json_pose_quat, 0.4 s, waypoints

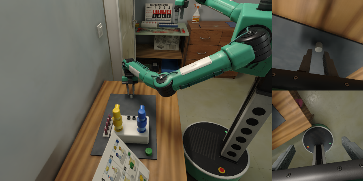R 495 -81 475, 0 0 -100, 0 -100 0, 110. L 667 298 51, -19 29 -94, -84 -55 1, 26. Base. Camera 197 1049 764, 39 -68 -62, -88 -48 -2
{"right": {"position": [0.495, -0.081, 0.475], "rotation": [0.001, 1.000, 0.000, -0.001], "gripper": 0.110}, "left": {"position": [0.667, 0.298, 0.051], "rotation": [0.081, -0.865, 0.470, 0.155], "gripper": 0.026}, "base": [0.000, 0.000, 0.000]}

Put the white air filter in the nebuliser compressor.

{"right": {"position": [0.494, -0.081, 0.475], "rotation": [0.001, 1.000, 0.000, 0.000]}, "left": {"position": [0.667, 0.298, 0.036], "rotation": [0.084, -0.866, 0.469, 0.151], "gripper": 0.014}}
